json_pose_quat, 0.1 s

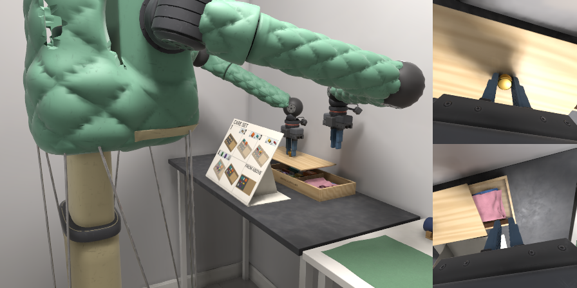R 807 22 208, 0 1 -100, -1 -100 -1, 16. L 812 305 116, -1 1 -100, 0 -100 -1, 27. Base. Camera -260 -1079 537, 44 87 -21, 89 -45 -1
{"right": {"position": [0.807, 0.022, 0.208], "rotation": [0.003, -1.000, 0.003, 0.000], "gripper": 0.016}, "left": {"position": [0.812, 0.305, 0.116], "rotation": [0.003, -1.000, -0.001, 0.003], "gripper": 0.027}, "base": [0.000, 0.000, 0.000]}

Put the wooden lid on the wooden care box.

{"left": {"position": [0.810, 0.250, 0.109], "rotation": [0.002, -1.000, 0.001, 0.002], "gripper": 0.000}}
